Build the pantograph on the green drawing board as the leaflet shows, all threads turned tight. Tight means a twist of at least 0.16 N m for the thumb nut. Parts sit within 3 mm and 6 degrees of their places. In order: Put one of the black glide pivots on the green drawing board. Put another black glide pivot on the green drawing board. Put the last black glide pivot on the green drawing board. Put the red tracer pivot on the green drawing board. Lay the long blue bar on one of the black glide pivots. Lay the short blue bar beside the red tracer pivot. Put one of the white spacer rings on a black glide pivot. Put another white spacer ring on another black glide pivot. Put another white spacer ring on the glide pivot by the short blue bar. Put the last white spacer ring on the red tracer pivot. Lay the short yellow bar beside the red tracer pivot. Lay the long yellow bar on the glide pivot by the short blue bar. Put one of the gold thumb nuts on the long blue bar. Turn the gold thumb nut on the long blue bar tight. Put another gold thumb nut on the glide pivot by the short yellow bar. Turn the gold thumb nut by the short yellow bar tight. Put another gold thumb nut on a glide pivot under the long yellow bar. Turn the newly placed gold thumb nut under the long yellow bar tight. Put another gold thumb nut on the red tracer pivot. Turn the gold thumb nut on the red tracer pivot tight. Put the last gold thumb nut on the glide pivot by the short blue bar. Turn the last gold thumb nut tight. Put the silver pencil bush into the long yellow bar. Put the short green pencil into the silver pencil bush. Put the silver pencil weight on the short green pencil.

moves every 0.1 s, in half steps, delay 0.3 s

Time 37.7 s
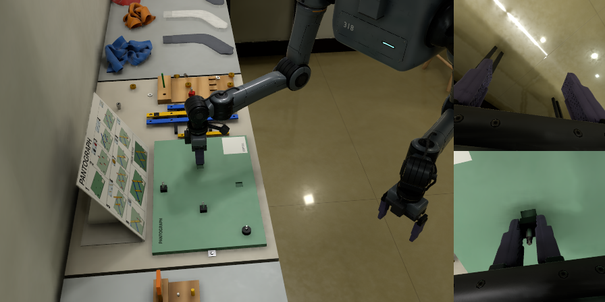C543 R477794559500600500509500400021e556734602 L620776471500600500565500424094e674727543

R500518500500500502500
R500514500
R500512500
hold
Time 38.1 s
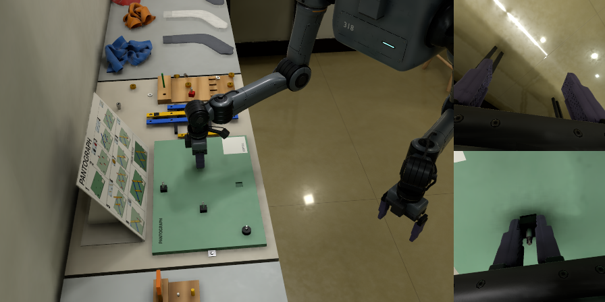C543 R477799559500600500510500401021e556734601 L620776471500600500565500424094e674727543

hold
R500502500500500500511
hold
hold
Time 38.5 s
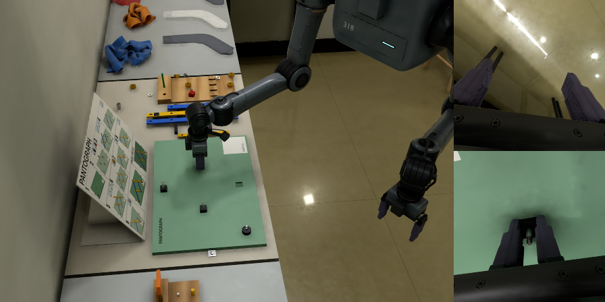C543 R477801559500600500510500401021e556734601 L620776471500600500565500424094e674727543

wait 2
R500500500
R500496500
R500476500
R500452502
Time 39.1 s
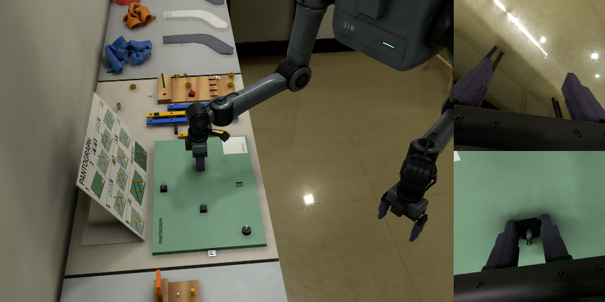C543 R477801559500600500510500401032e556734601 L620776471500600500565500424094e674727543

R499432508
R496424521500502500500
R492448553500506500500
R490480586500508498500
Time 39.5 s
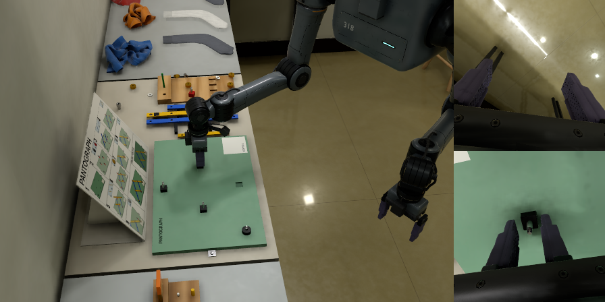C543 R477794559500600500510500401032e556734602 L620776471500600500565500424094e674727543

R490496600500508498500
R488500600500510500500
R488502598502510500500
R488500598502508500500
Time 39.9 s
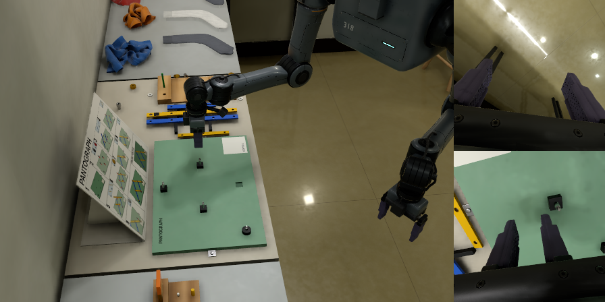C543 R475784573500600500506500400032e558735608 L620776471500600500565500424094e674727543

R488500600500508500500
R488500600500510500500
R488500600502510500500
R486500600502510500500
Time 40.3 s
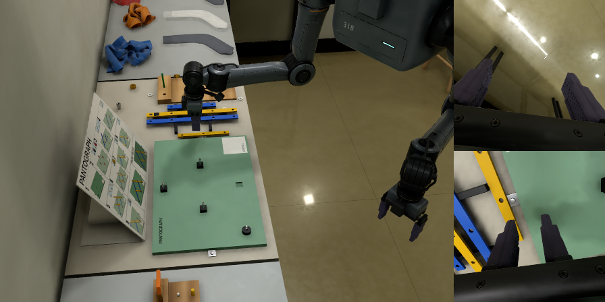C543 R473784595500600500499500400032e561735611 L620776471500600500565500424094e674727543

R486500600502510500500
R488500598500508500500
R488500598500508500500
R488500598502510502500
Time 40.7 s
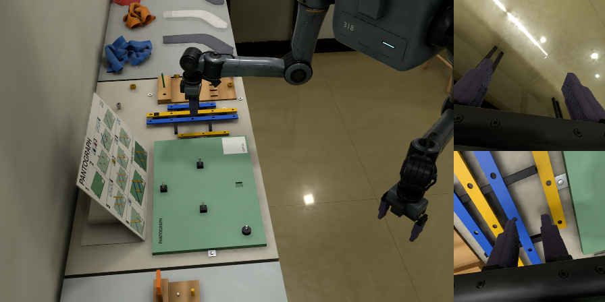C543 R470784618500600500491500400032e560735612 L620776471500600500565500424094e674727543

R488498600502510502500
R488500598500508500500
R488502596500508500500
R489506590502508500500
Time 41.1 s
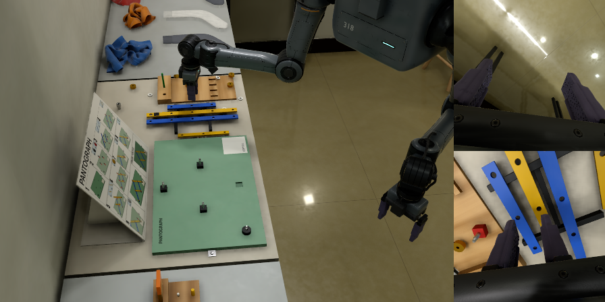C543 R467785640500600500484500401032e555734614 L620776471500600500565500424094e674727543

R492514567502506500500
R495518541502504500500
R498514518
hold
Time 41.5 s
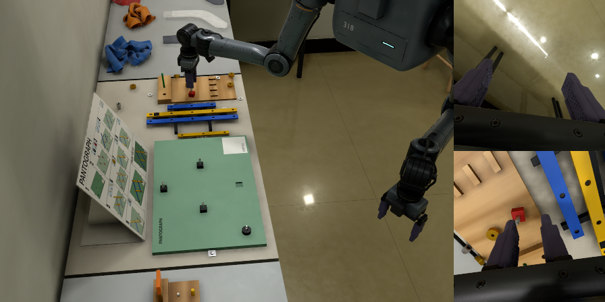C543 R465786661500600500478500402032e546732620 L620776471500600500565500424094e674727543

hold
R500500500
hold
hold
R500520500500502500500
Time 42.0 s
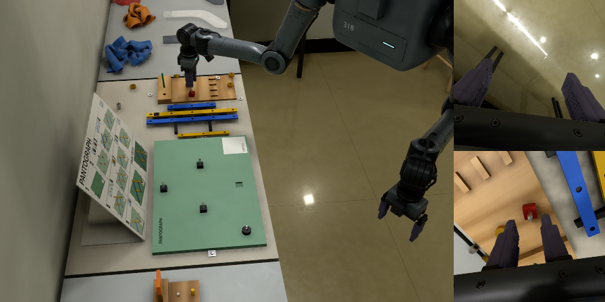C543 R464788664500600500477500403032e544731622 L620776471500600500565500424094e674727543

R498540498
R500546498498502500500
R500546500
R500536500
R500524500
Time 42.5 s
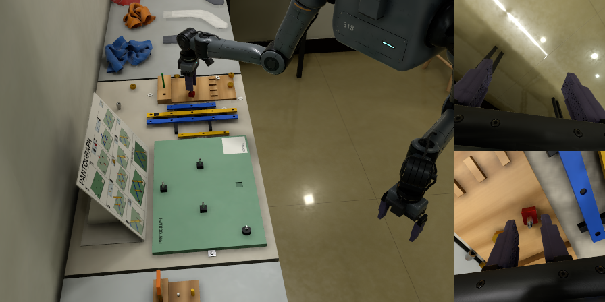C543 R464794664500600500476500403032e543731622 L620776471500600500565500424094e674727543

R498512500
hold
hold
hold
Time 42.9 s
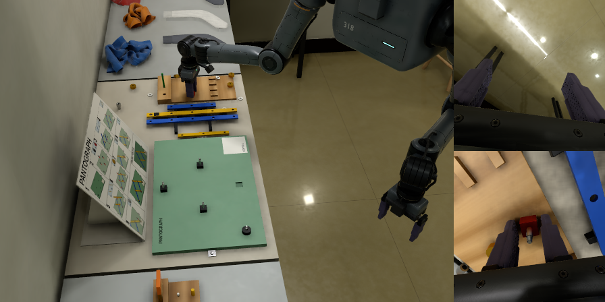C543 R464801664500600500476500403032e542730621 L620776471500600500565500424094e674727543

R502500500500500500468
hold
hold
hold
hold
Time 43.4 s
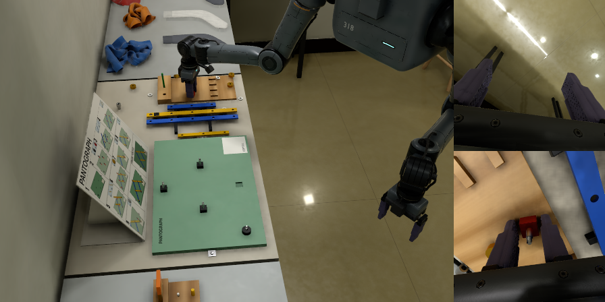C543 R464801664500600500476500403032e542730621 L620776471500600500565500424094e674727543

hold
R500496498
R503478490
R509462475500498500500
R520466447500496500500
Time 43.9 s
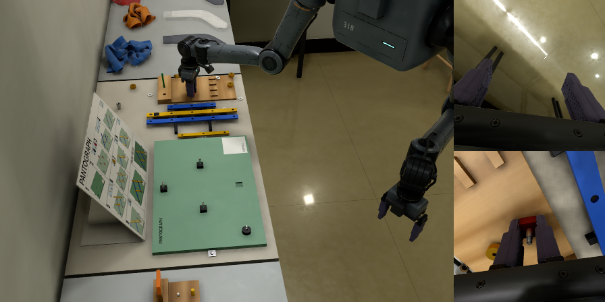C543 R464801664500600500476500403021e542730621 L620776471500600500565500424094e674727543

R531480420500494500500
R537492403500492500500
R536498401500492498500
R535500403500492498500
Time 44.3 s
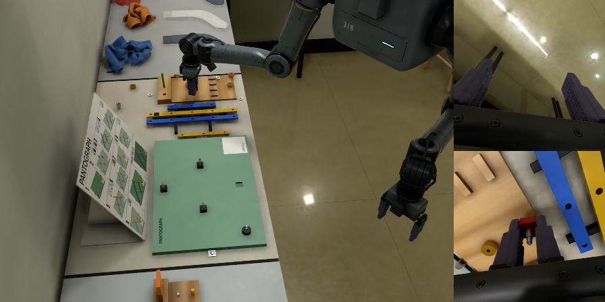C543 R467794656499600500478500403021e547732618 L620776471500600500565500424094e674727543

R535500403500492500500
R536502401498492500500
R537502403498492500500
R535500403500492500500
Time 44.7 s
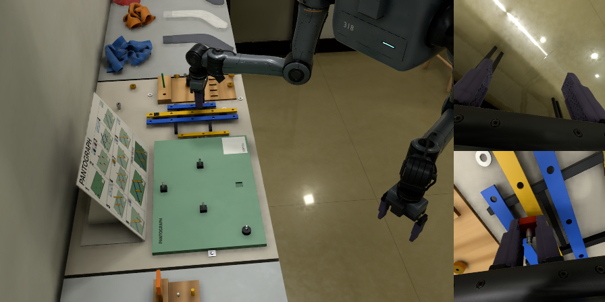C543 R475793634500600501484501401021e561735612 L620776471500600500565500424094e674727543

R535500403500492498500
R535500403498492498500
R535500403498492500500
R537500403500494500500
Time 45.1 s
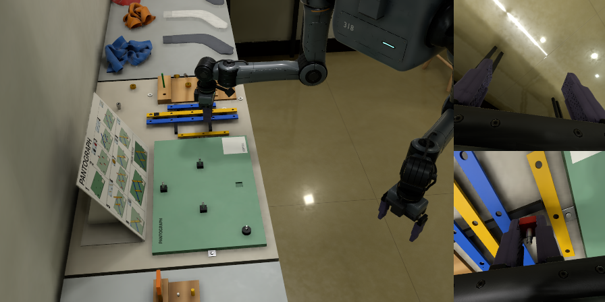C543 R483793612500600501490501401021e572735611 L620776471500600500565500424094e674727543

R535500403500494500500
R535500403498492500500
R535500403498492500500
R534500401498492498500
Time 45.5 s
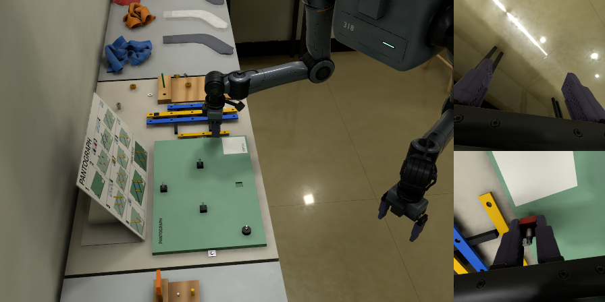C543 R491793590500600501495501400021e578735614 L620776471500600500565500424094e674727543

R534500401500492498500
R535500403500492500500
R535500403498492500500
R535500405498492500500
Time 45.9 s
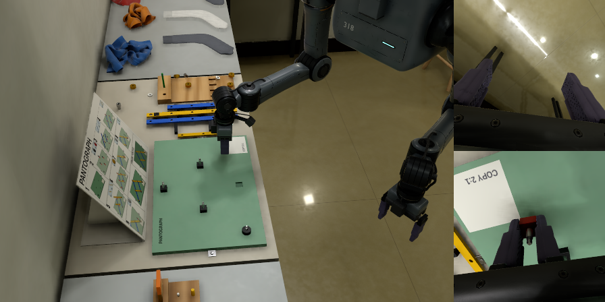C543 R499794568500600500501500400021e575735616 L620776471500600500565500424094e674727543

R531500410500494500500
R524502429500494498500
R518504449
R511502474498498500500
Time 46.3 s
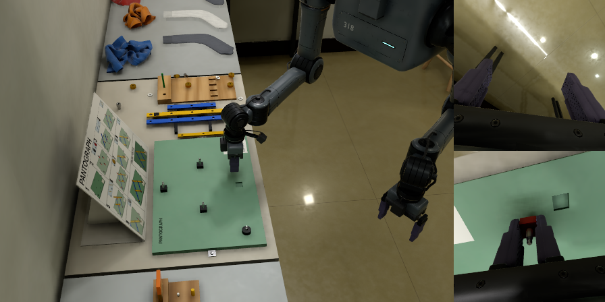C543 R507794546499600500507500400021e568735613 L620776471500600500565500424094e674727543

R503500494
R500500500
hold
hold
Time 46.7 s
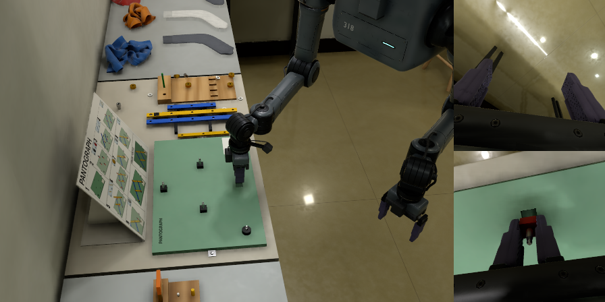C543 R511794537500600500510500400021e565735608 L620776471500600500565500424094e674727543

hold
R500516500
R500530500
R502526500
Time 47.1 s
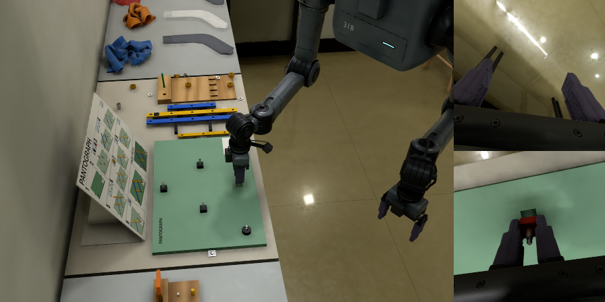C543 R511794537500600500510500400021e565735608 L620776471500600500565500424094e674727543

R500518500
R500514502
R500510500
R500506500
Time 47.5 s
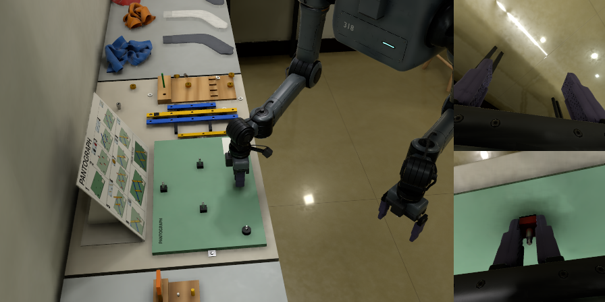C543 R511799537500600500510500400021e566735606 L620776471500600500565500424094e674727543

hold
hold
R500502500500500500511
hold
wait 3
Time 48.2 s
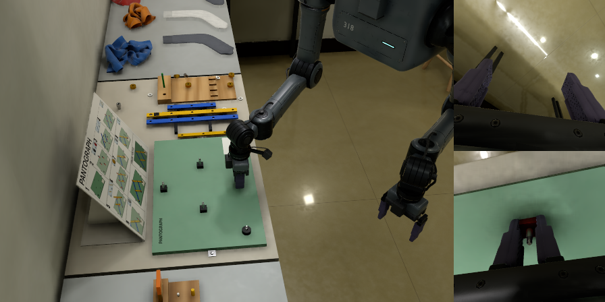C543 R511801537500600500510500400021e567735606 L620776471500600500565500424094e674727543

hold
R500486500
R500462500
R497440506
